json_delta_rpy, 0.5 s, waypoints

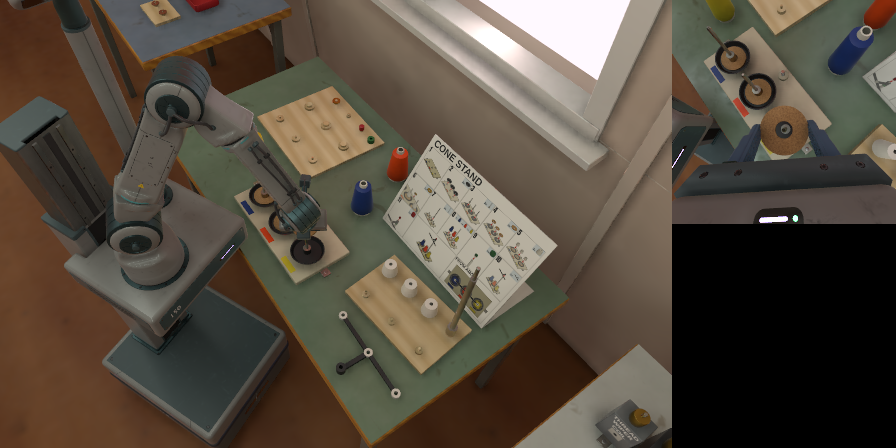R 321 277 153, -25 38 -89, 84 55 -1, 65. Base. Camera 787 -326 1236, -30 49 -82, 85 52 0

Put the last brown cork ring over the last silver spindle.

{"arm": {"position": {"x": 0.4, "y": -1.0, "z": -51.5}, "rotation": {"roll": -0.1, "pitch": -0.2, "yaw": 0.0}, "grip": 0.54}}
